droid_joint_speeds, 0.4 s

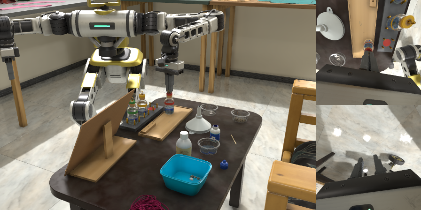R joints 76 77 -64 118 -88 102 -79, 361 -339 173, 0 -1 -100, -86 -51 0, 30. L joints 113 77 -117 124 92 -83 -168, 347 319 119, 0 0 -100, -55 -84 0, 2. Torso joints 31. Base. Camera 1608 360 586, -92 -7 -39, -7 100 -1

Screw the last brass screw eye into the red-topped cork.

[0.00, 0.00, 0.00, 0.00, 0.00, 0.00, 0.00, 0.72, 0.00, 0.00, 0.00, 0.00, 0.00, 0.00, 0.00, 0.79, 0.000, 0.000, 0.000, 0.000]
